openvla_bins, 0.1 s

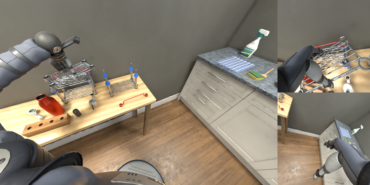R 503 110 248, 0 67 74, 10 -74 67, 96, tips 15 -12 123, 21 106 124, 4 106 125, -13 107 122, -28 104 102. L -400 -124 551, 4 63 78, 77 48 -42, 96, tips 13 14 122, 21 -103 125, 5 -100 126, -12 -101 122, -28 -96 106. Camera 578, 0 -68 -74

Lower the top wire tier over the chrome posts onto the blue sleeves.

128 128 128 128 128 128 255 128 128 128 128 128 128 128 128 128 128 128 128 128 128 128 149 121 135 128 135 136 226 128 128 128 128 128 128 128 128 128 128 128 128 128 128 128
